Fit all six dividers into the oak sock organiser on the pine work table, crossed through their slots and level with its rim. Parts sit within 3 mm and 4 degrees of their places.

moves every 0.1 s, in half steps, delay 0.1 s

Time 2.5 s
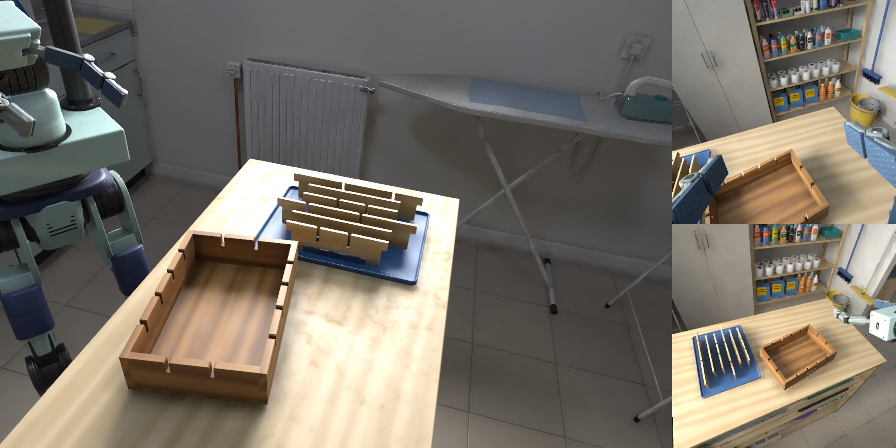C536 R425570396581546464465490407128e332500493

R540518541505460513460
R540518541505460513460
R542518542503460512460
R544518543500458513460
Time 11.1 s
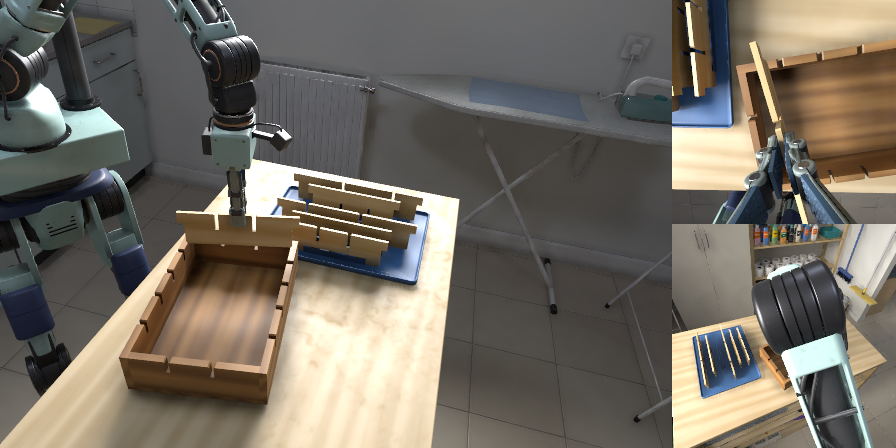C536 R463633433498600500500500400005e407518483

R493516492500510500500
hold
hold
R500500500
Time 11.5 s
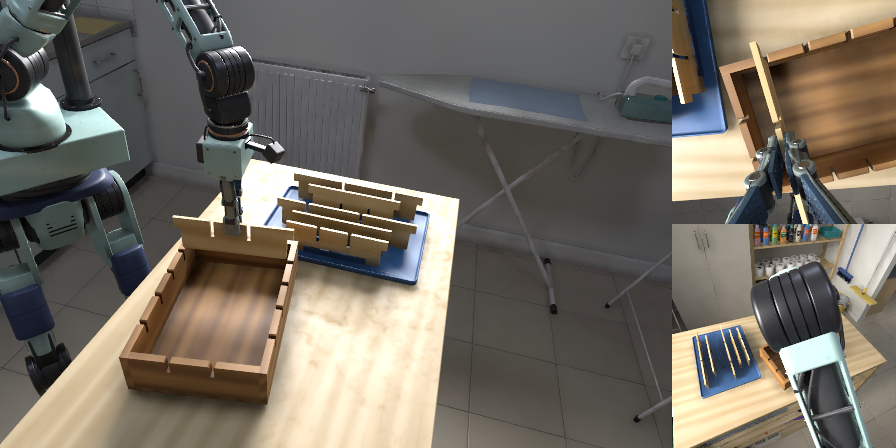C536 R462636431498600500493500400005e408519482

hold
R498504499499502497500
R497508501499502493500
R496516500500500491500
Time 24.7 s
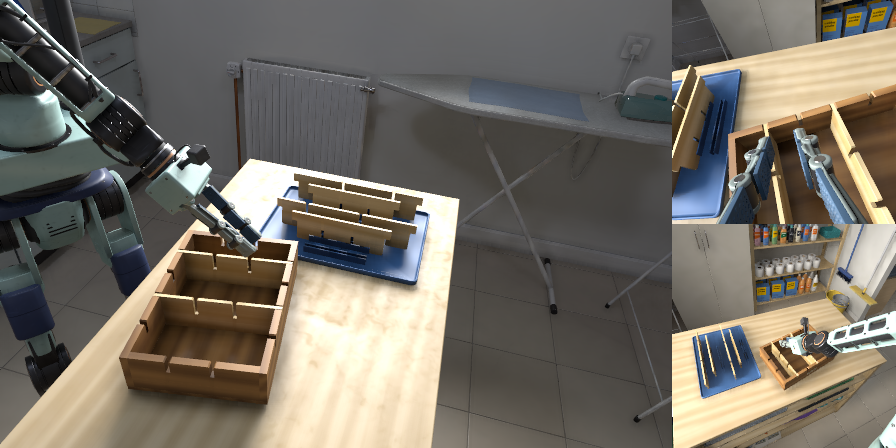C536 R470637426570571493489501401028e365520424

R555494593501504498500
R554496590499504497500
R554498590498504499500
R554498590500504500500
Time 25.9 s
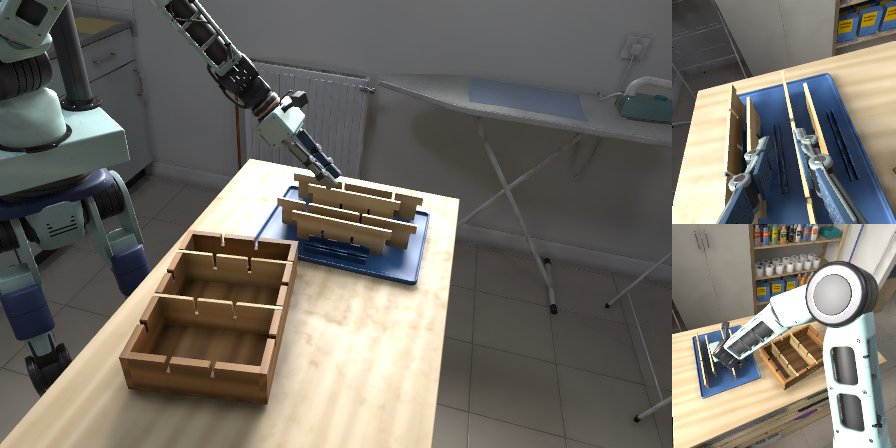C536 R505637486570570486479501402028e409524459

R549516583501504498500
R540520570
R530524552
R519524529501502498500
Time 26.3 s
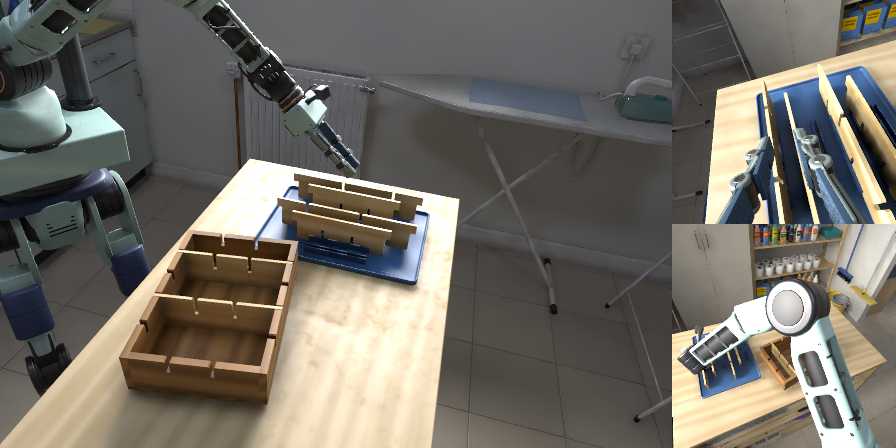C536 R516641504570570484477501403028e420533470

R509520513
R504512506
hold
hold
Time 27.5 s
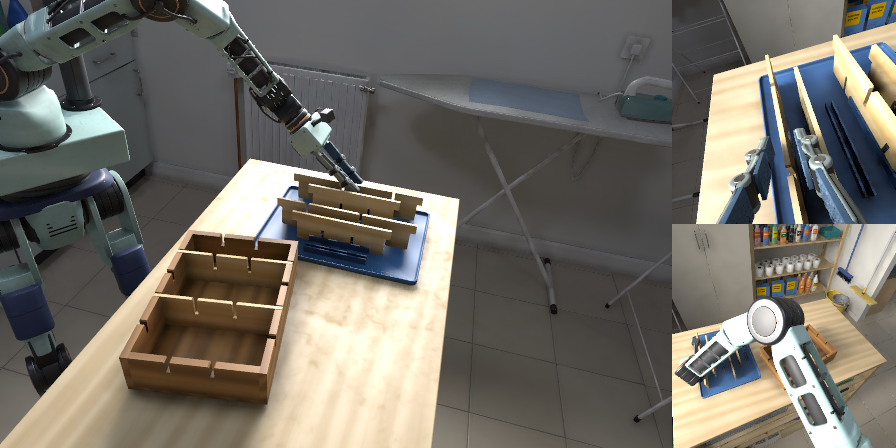C536 R518657508570569483476501403028e429546473

hold
hold
R500500500
R500500500500500500472
hold
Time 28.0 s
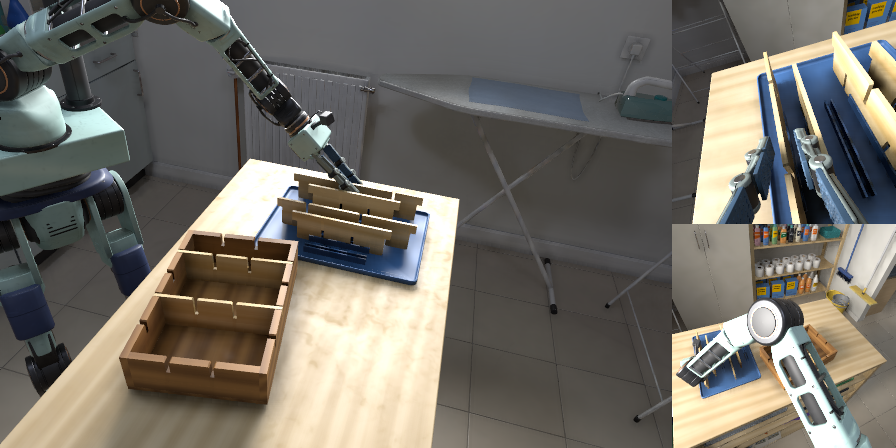C536 R518657508570569483476501403028e429546473

hold
hold
hold
hold
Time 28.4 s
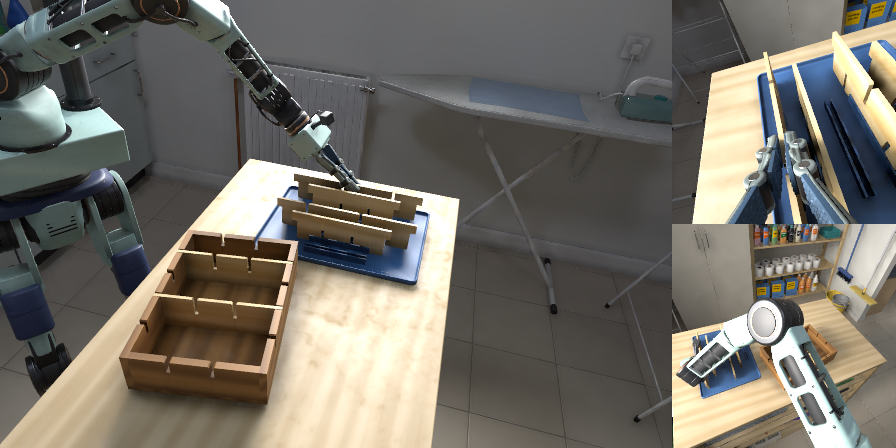C536 R518657508570569483476501403006e429546473

R500498500
R500486500
R500468500
R500442500
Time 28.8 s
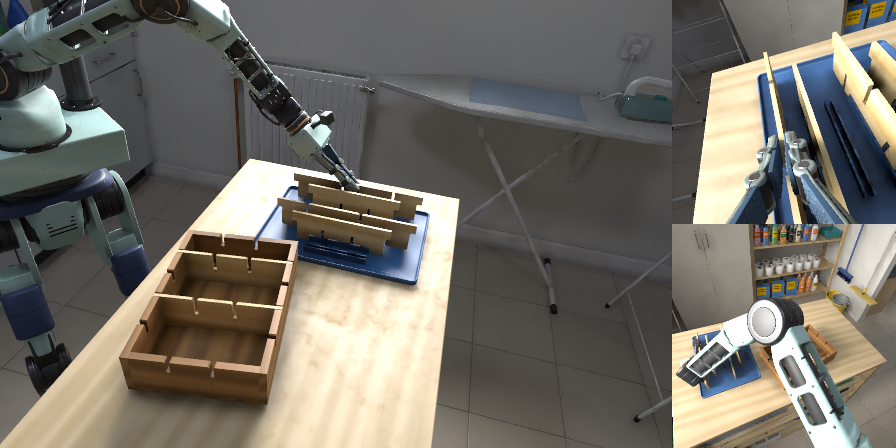C536 R518656508570569483476501403005e428545473

R498420499500502500500
R490412484500508500500
R480416464500516500500
R467436435500526500500
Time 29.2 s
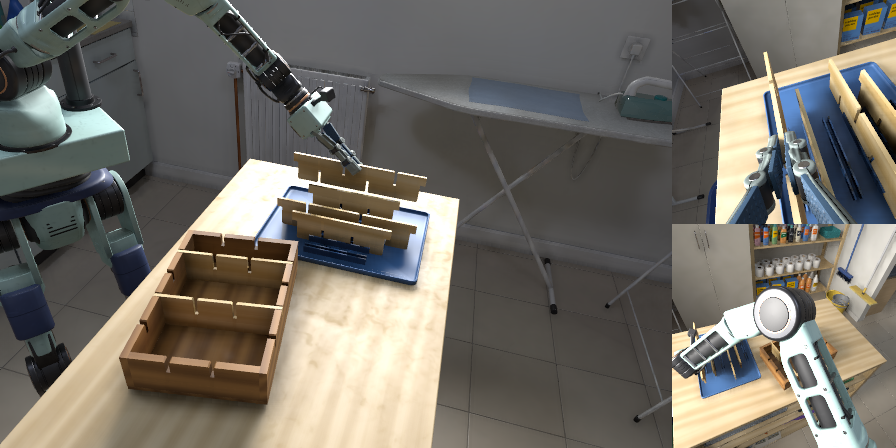C536 R517641507570569482474501403005e422535472

R455458414500534500500
R451476403500540500500
R448484400499542502500
R448490400499542502500
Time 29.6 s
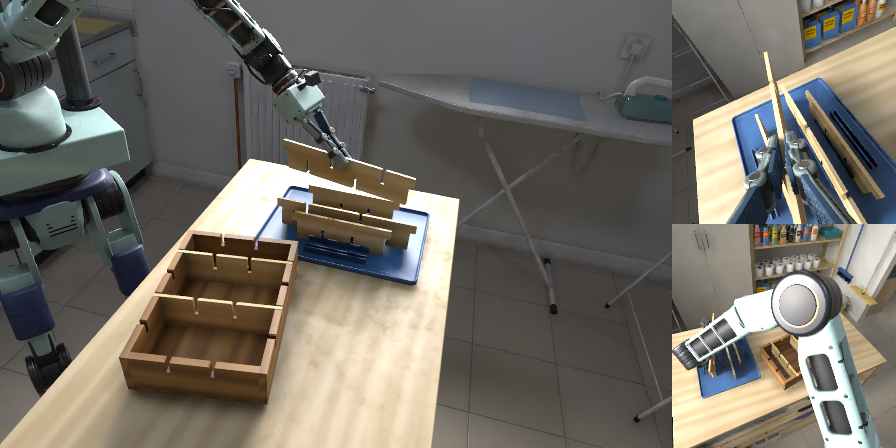C536 R509630490564569466452502412005e413525470

R447494397498544499500
R446496399498542499500
R446498399499542502500
R447500402499542502500
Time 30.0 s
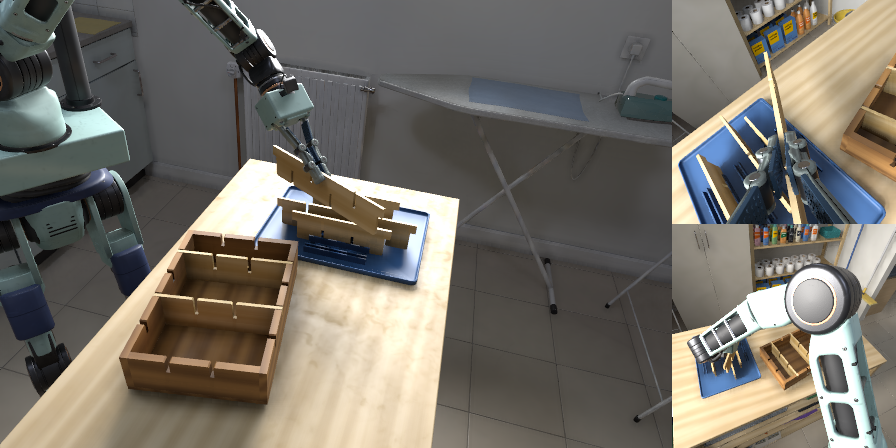C536 R497629468551569448428501431005e408521467

R448502400500542500500
R447502402500542500500
R446502403499542502500e496504471
R445504401499542502500
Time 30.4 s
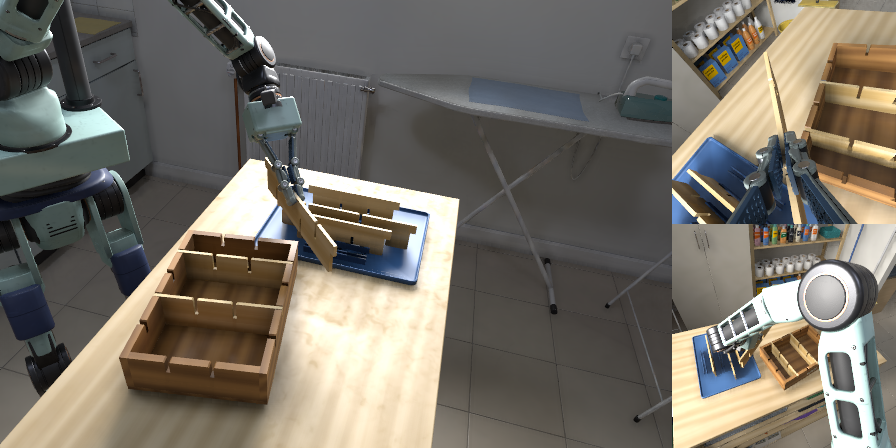C536 R486629446532569436410501456005e406520463

R447508402500540500500
R450510405498540499500
R452514411498538499500
R458518425500532500500
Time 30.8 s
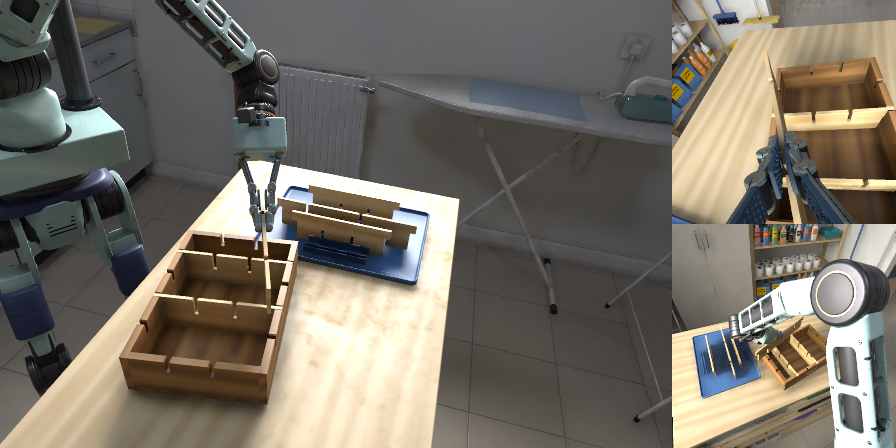C536 R475630425510569429401501486005e406522457

R467520440499526502500
R479520461499516502500
R490520484500506500500
R496510494498502499500
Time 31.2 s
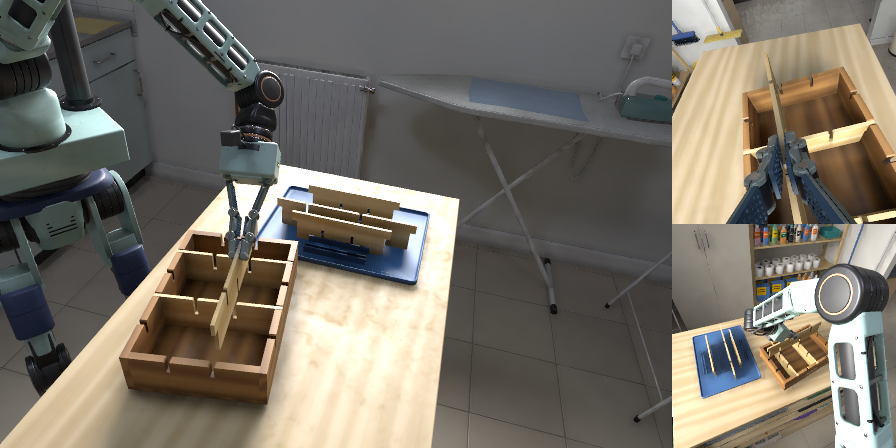C536 R468635411496569428400500506005e407525452

hold
hold
hold
hold
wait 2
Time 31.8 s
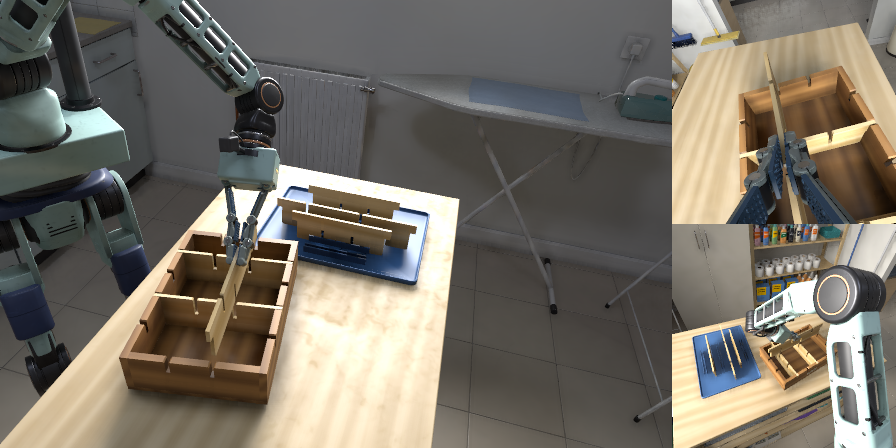C536 R467636411495569428400500507005e408526451

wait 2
R500506500
R500514500497500501500
R499522502496500500500
R501528503494500499500
R499530502
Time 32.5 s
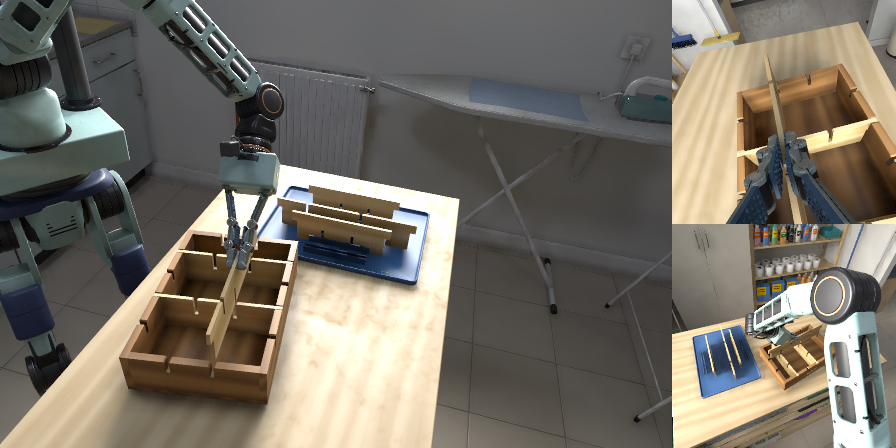C536 R467639411495568427400500507005e410528451

R500528500497500501500
R501518503500500500500
R501512503502500501500
R500512500504500500500
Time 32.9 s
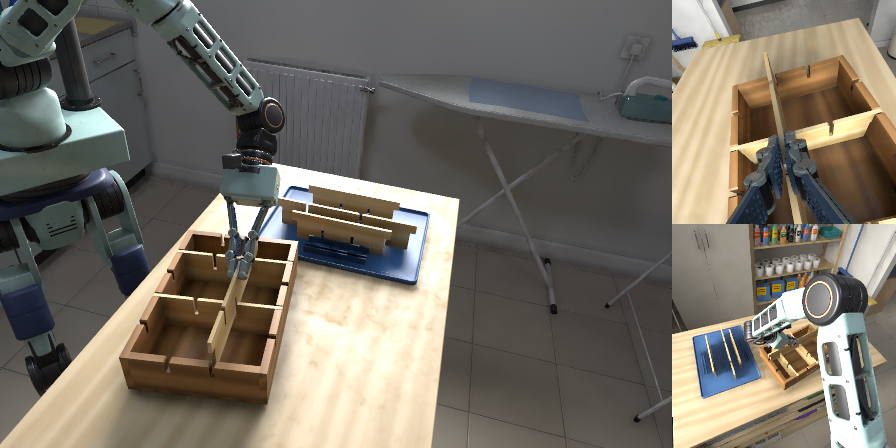C536 R467645411495566425400500507005e414532452

R499518497507500499500
R499528497
R498538499
R500544500
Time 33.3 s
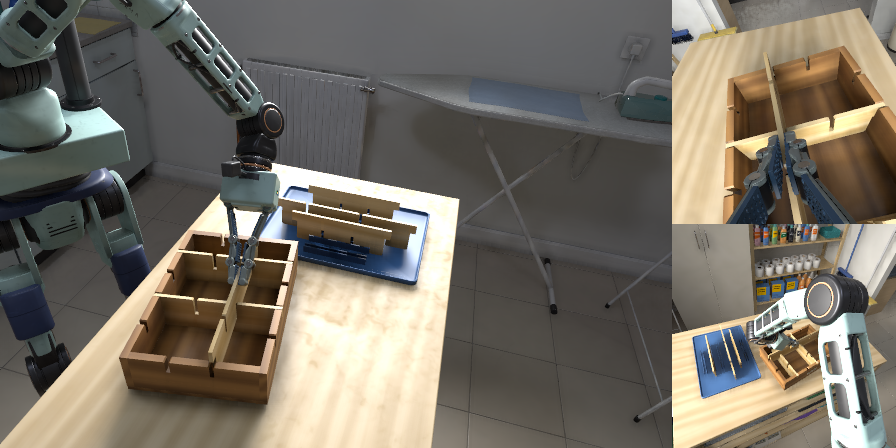C536 R467649411495569428400500507005e414534450

R500538500e516528490
R500522500
hold
hold
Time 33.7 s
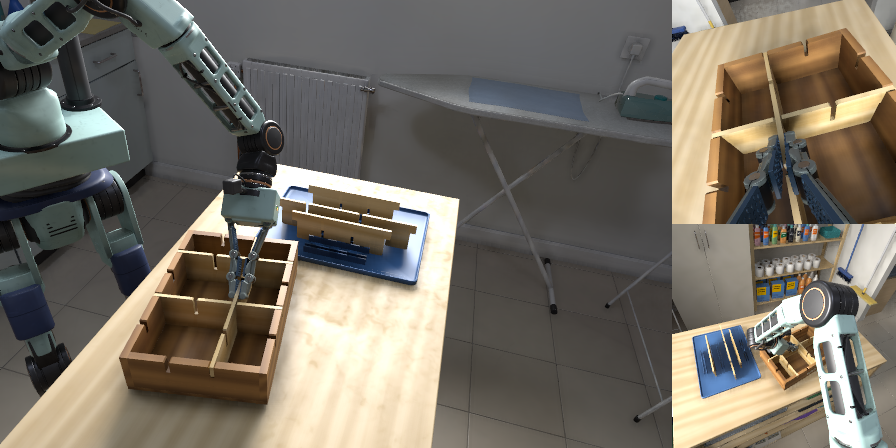C536 R467656411495569427400500507005e418539449

R500502500502500501522
hold
hold
hold
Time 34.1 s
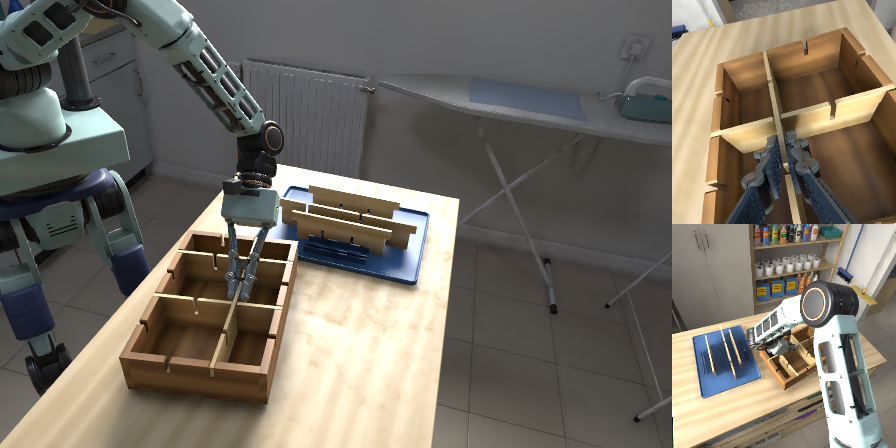C536 R467656411495569428400500507014e417539448

hold
hold
R500492500
R500478500
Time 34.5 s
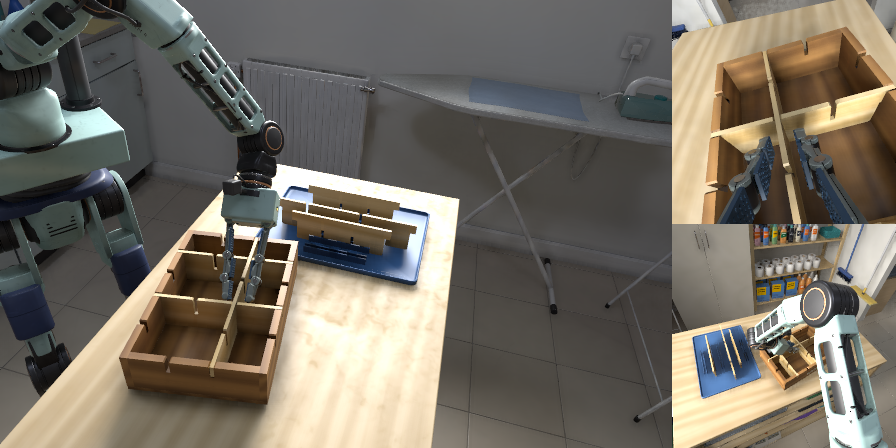C536 R467656411495569428400500507028e417539448

R502456501
R503434504500498500500
R515428520500488500500
R537438549500470500500
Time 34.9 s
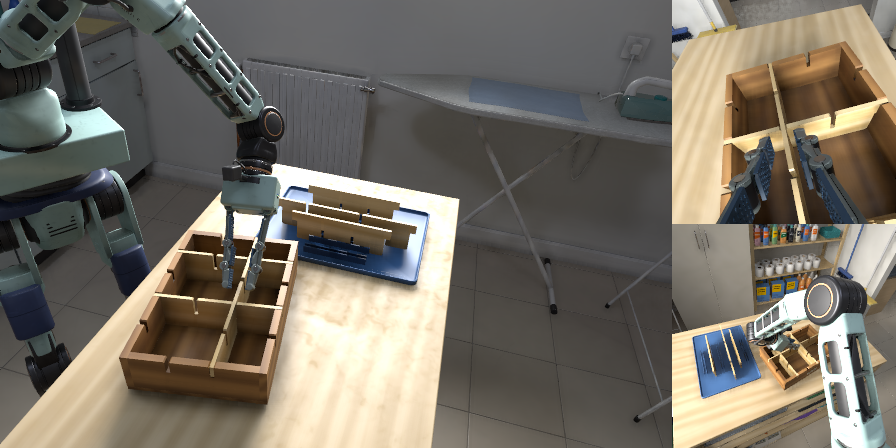C536 R468647411496569428400500506028e413533449

R553460570500458500500
R560476578500454500500
R561486580500452500500
R563490581500450500500
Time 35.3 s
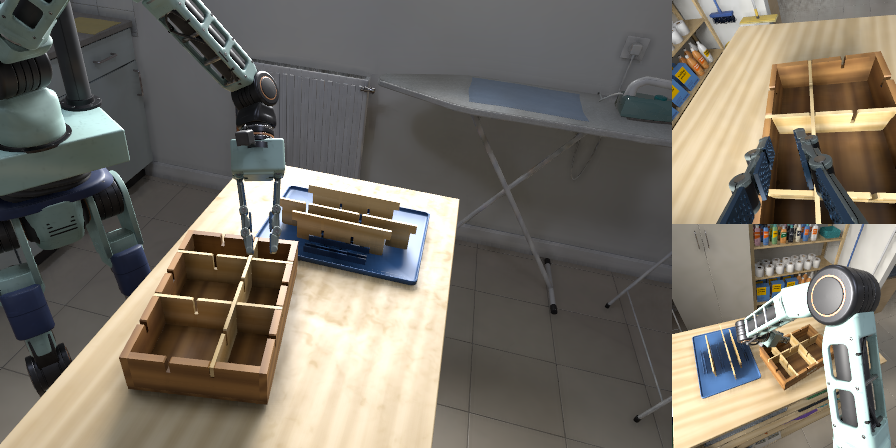C536 R477638424516569430402500479028e409525455

R563496581502450501500
R563498581502450501500
R563498581501450498500e499498502
R562500583501450498500
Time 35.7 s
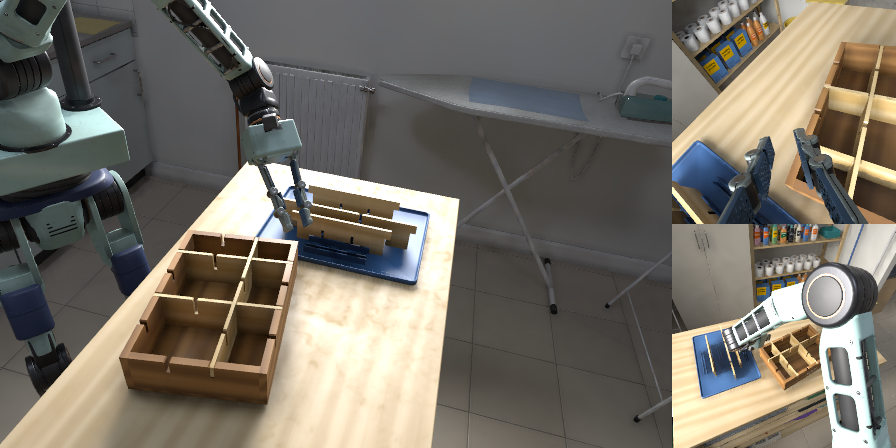C536 R491636442539570440417500444028e408523459

R561506580502450501500
R562508583502450501500
R561510582503452499500
R558516579503452499500
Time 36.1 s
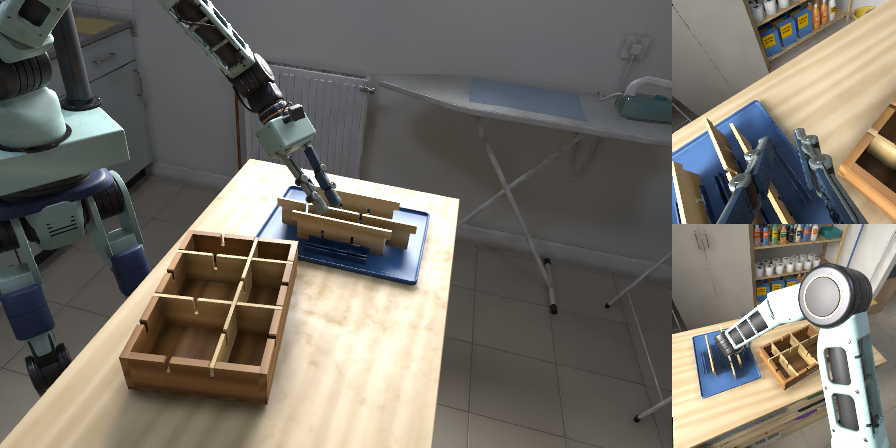C536 R504637460558570459443500418028e410524460

R550522566502458501500
R540528550500466500500
R528528533501478498500
R515526516503488499500
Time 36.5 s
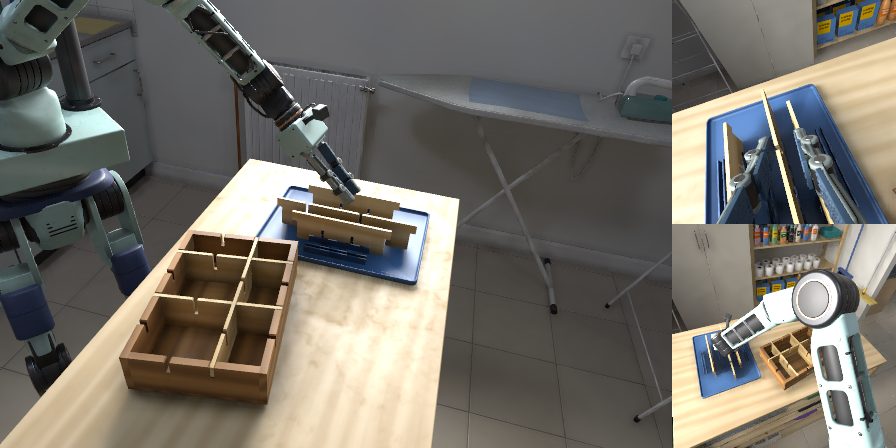C536 R515642475567571479471500404028e414529459

R504520506
hold
hold
hold
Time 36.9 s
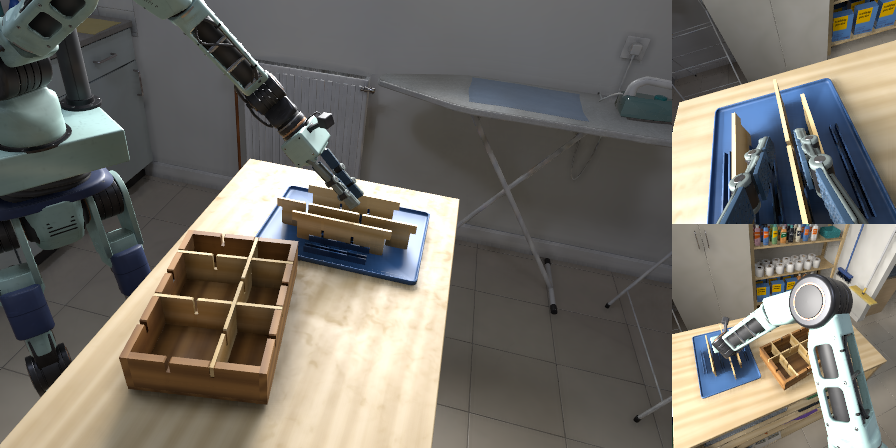C536 R517645478569571484476501403028e416533457

hold
hold
R501500498
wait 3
R500514500498500499500
R500528500
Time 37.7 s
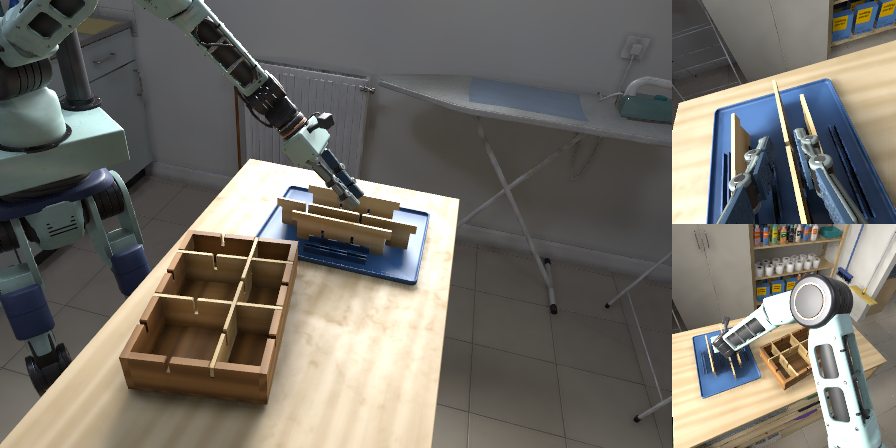C536 R517645478569571484476501403028e416533457

R500544500
R500550500
R500540500
R500526500
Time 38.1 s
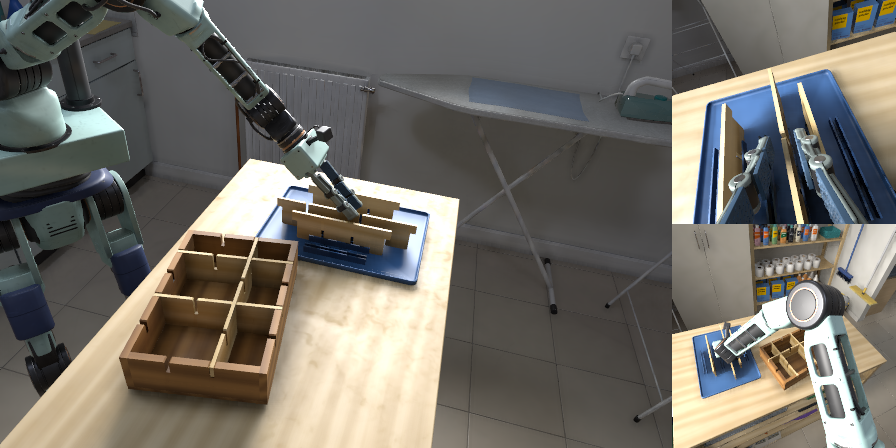C536 R517654477569571483476501403028e421539456

R500512500
hold
hold
hold
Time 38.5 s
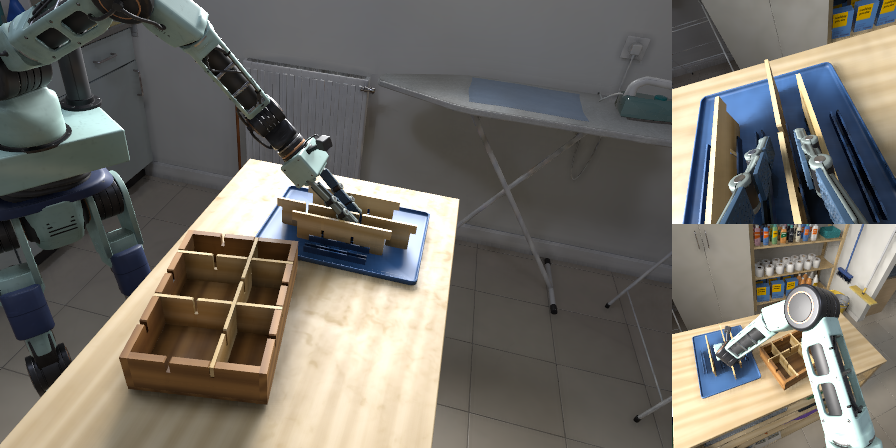C536 R517657478569571483476501403028e422542455

R500500500500500500472
hold
hold
hold
hold
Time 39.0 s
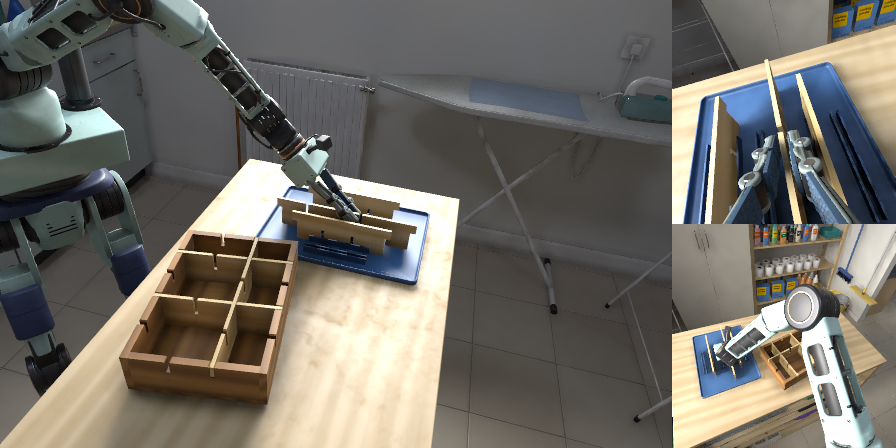C536 R517657478569570483476501403007e422542455

hold
hold
hold
R500494500
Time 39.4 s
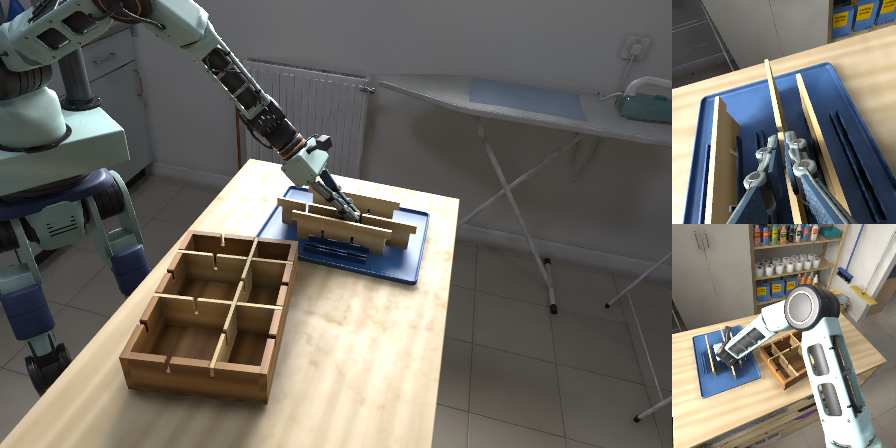C536 R517657478569570483476501403005e422542455

R500480500
R500458500
R500434500
R494418495500496500500
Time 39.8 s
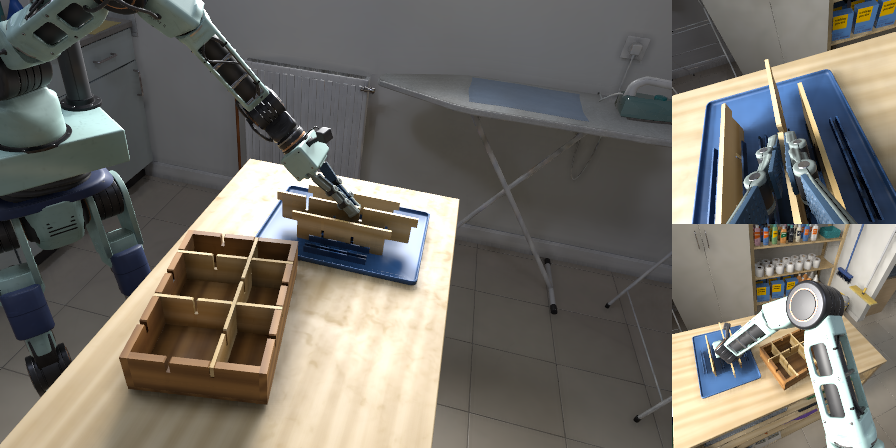C536 R517651478569571483476501403005e420538455

R483410485500488500500
R467420467500476500500
R450442447500460500500
R438468435500450500500
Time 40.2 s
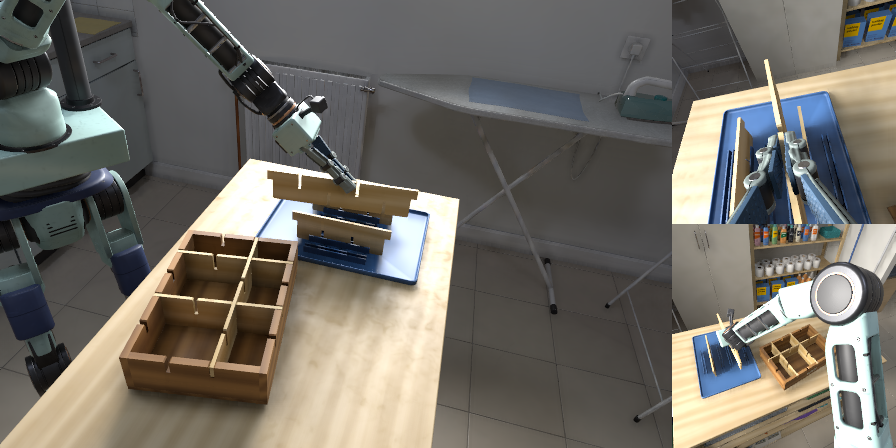C536 R512634473571570492489500401005e407524455

R431482432501448503500
R430488433501448503500
R430492433500448500500
R431496432501448498500
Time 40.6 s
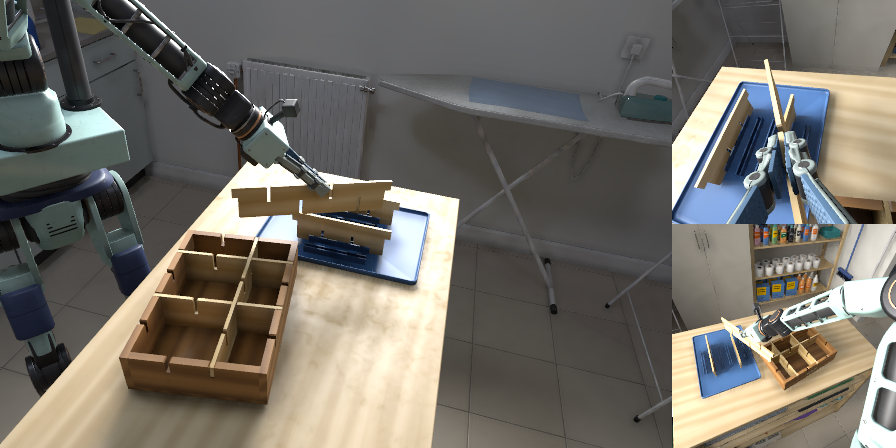C536 R497629458568571519527501404005e387521435

R432498430500446500500
R431500432502448501500
R431502432502448501500
R429504431500448500500
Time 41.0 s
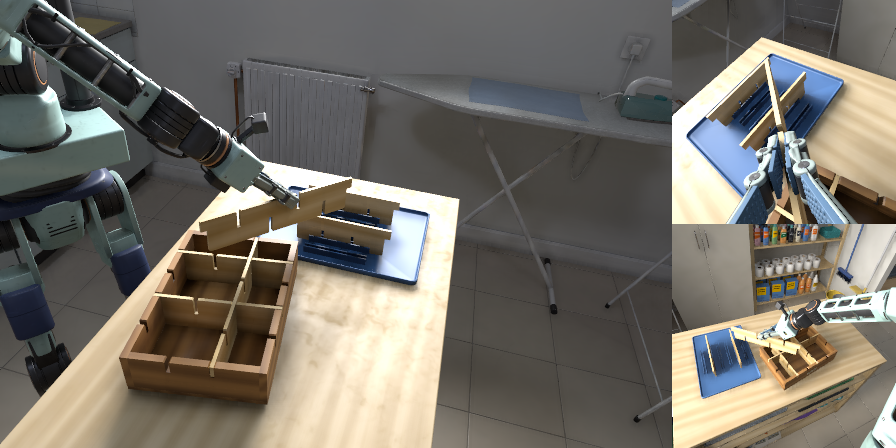C536 R483629444556571544561501421005e373528419

R429506431500448500500
R429508431502448501500
R431508432501448503500
R431512432499448502500
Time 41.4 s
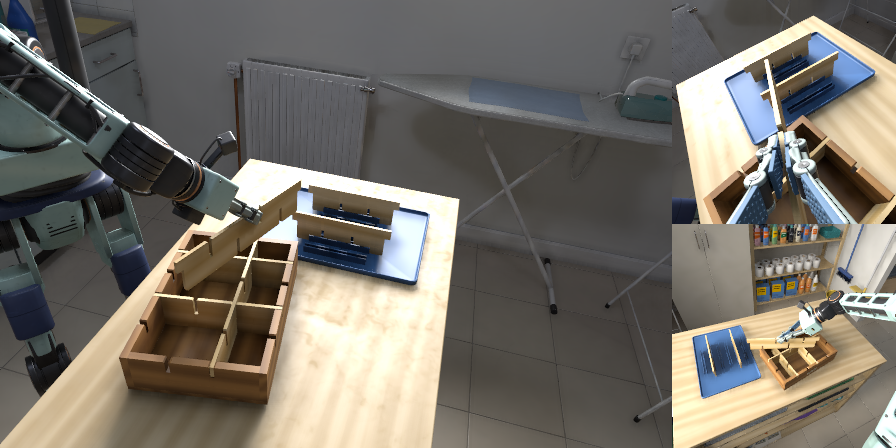C536 R467629428535570562587501450005e369537410

R432516434499450502500e519560469
R437520441499456502500
R448524451499462502500
R465526466499472502500
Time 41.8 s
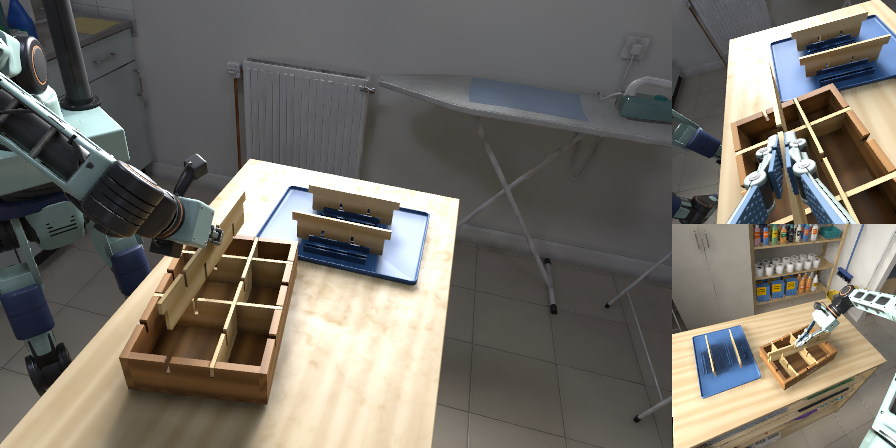C536 R454632415512570570598501482005e372548404

R481526480499484502500
R491520491500492500500
hold
hold
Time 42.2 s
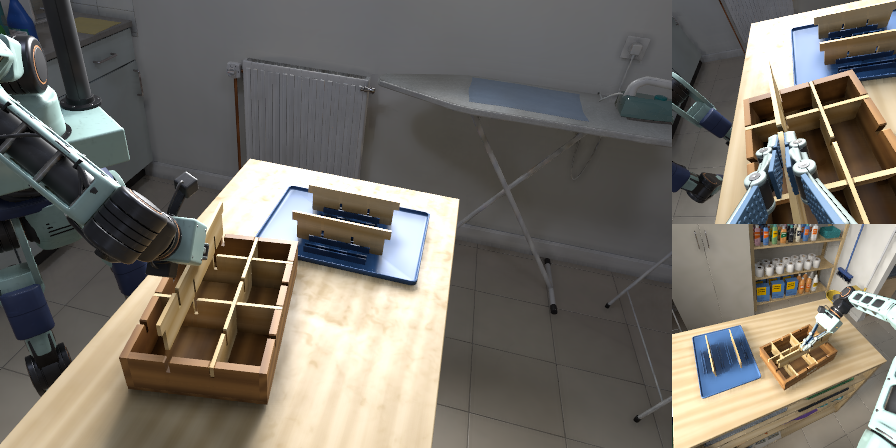C536 R450636411504570571600501494005e376555402

R500500500
hold
R500502500502500501500
R500506500504500500500
R500516500504500500500
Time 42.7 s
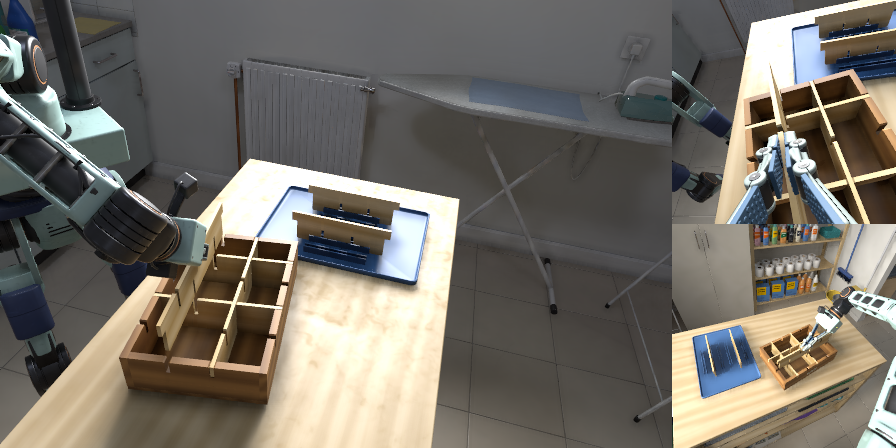C536 R450636411504570571600501494005e376555402

R501526498504500500500
R501530498504500500500
R501530498
R498524499
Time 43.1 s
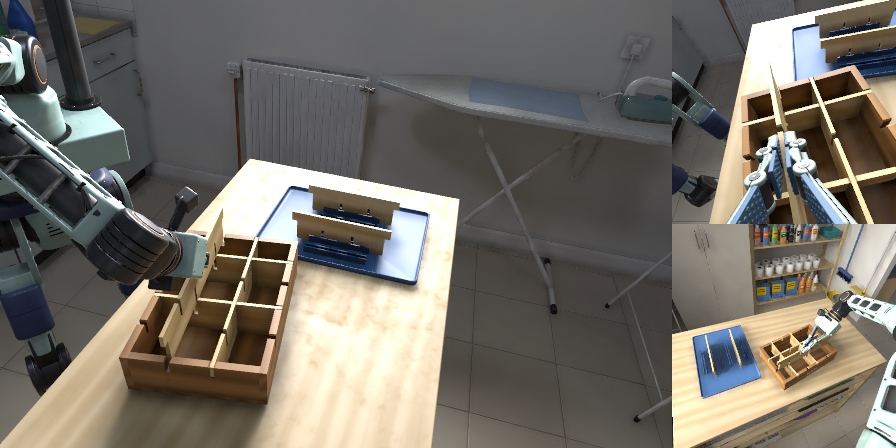C536 R450641411504568574600501494005e378560401

R499514497
R499512497496500500500
R499514502494500499500
R500524504496500500500
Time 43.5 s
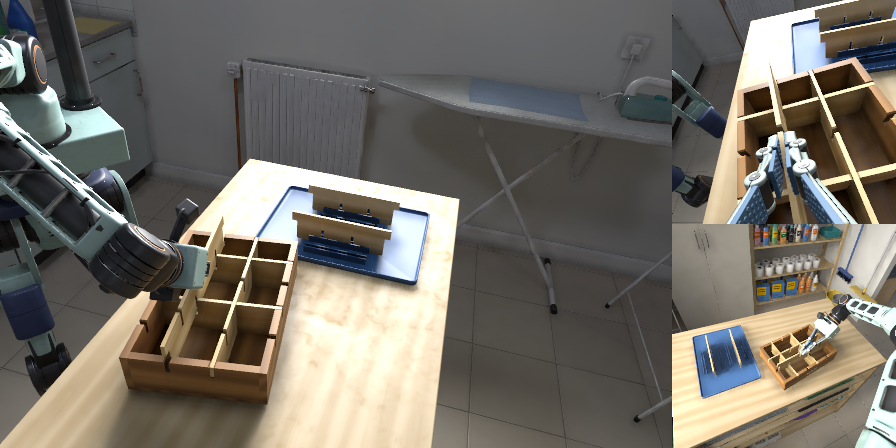C536 R450645411504568573600501494005e378562400

R499536502497500501500
R500542500e503526495
R500540500e501528494
R500530500
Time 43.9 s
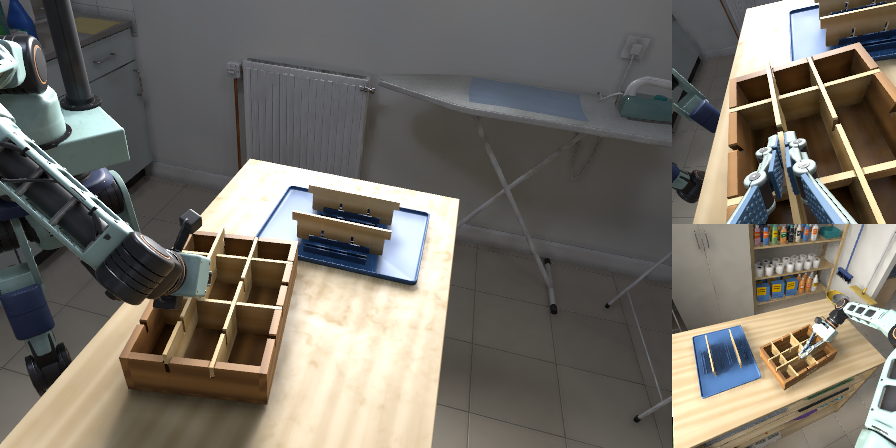C536 R450652411503570571600501494005e379564400

R500514500
hold
hold
R500504500500500500522
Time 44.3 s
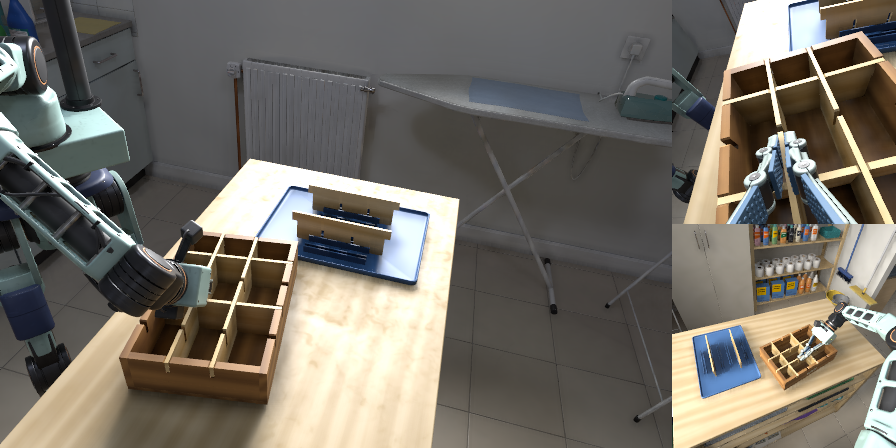C536 R450656411504570572600501494005e379567399

hold
hold
hold
hold
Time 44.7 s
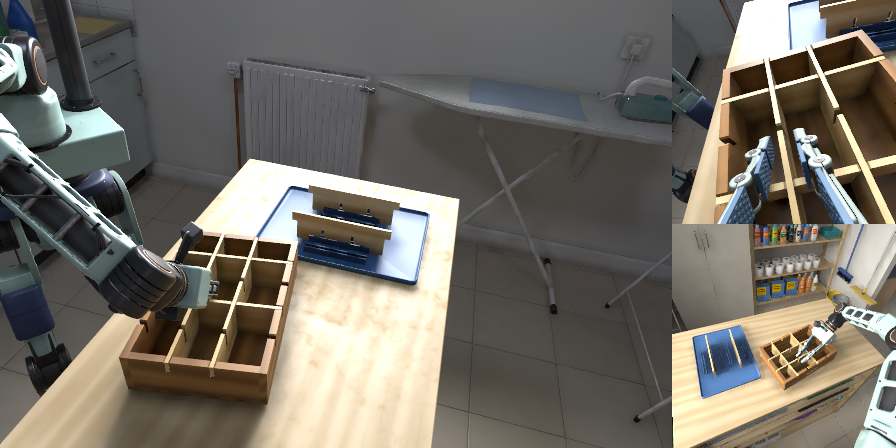C536 R450657411504570572600501494028e379567399

hold
R500490500
R500476500
R503452504500502500500
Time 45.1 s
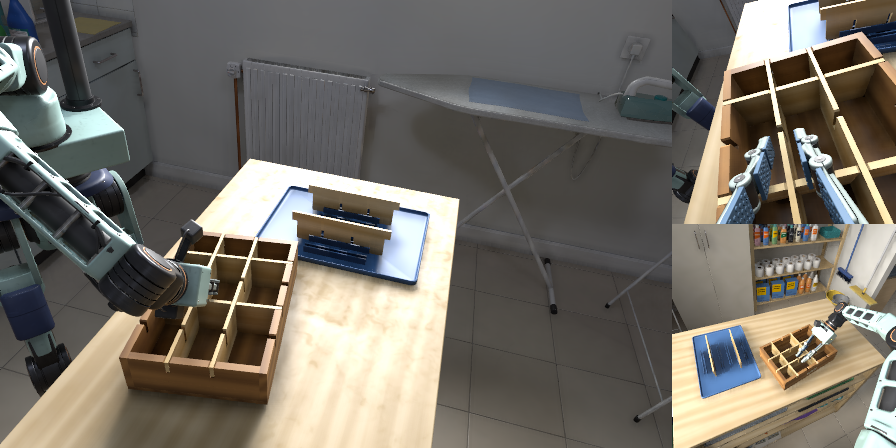C536 R450655411504570572600501494028e379567399

R507428508500506500500
R521426521500518500500
R545444541500536500500
R560464555500548500500e464438516
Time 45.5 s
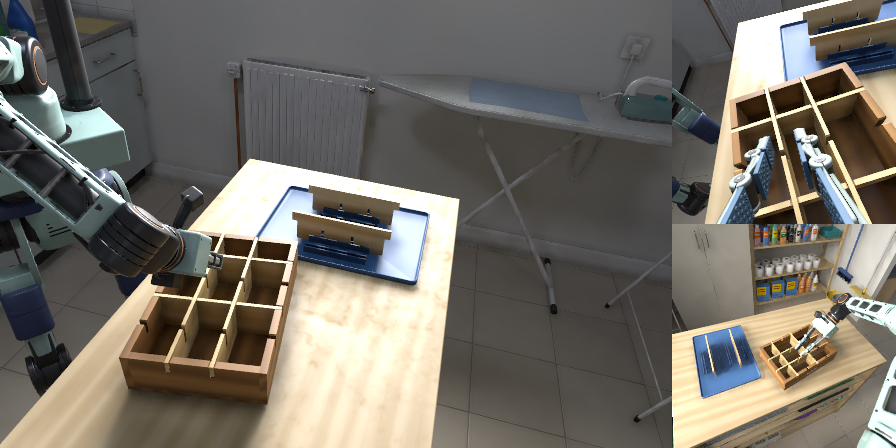C536 R454641414511570570599501483028e376557401

R565478560500552500500e465444517
R565486560500552500500e474446521
R565492560500552500500
R565496558501554498500
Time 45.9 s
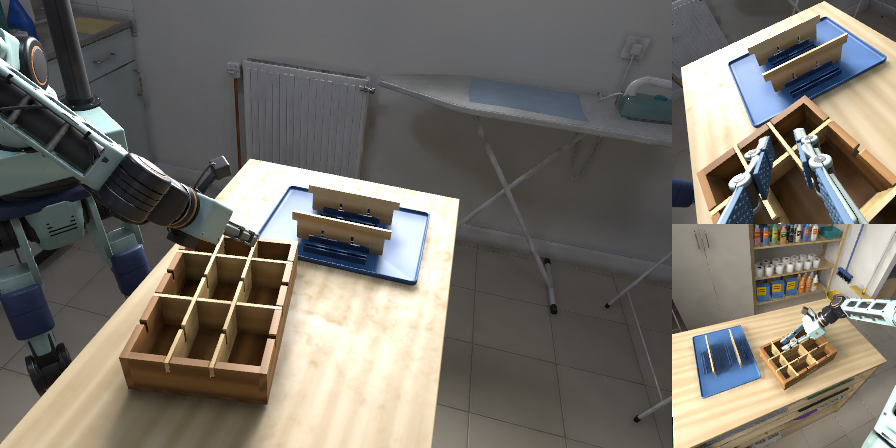C536 R467637428536571561585502448028e370544405

R565496560499554497500
R563498559498554499500
R563500559500554500500
R565502558500554500500
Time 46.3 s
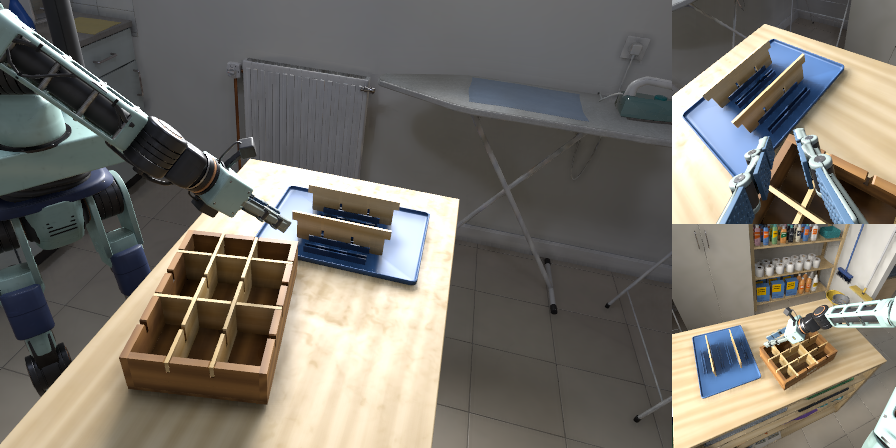C536 R481636441557571542558501419028e371534413

R565502558498554499500
R565504560498552499500
R564506561500552500500
R564510561500554500500e595486585
